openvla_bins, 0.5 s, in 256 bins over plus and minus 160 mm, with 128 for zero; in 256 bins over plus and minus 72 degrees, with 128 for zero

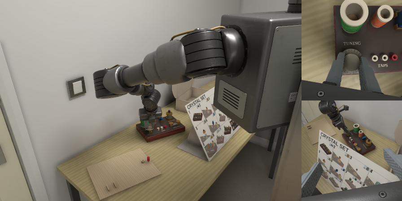R 413 -181 1100, -82 51 24, -8 -53 84, 110. L -7 130 1201, -5 67 74, 98 -11 17, 26. Base. Camera 709, -3 -91 -42

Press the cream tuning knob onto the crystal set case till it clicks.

128 128 128 128 128 128 255 131 129 132 128 128 127 1 128 128 128
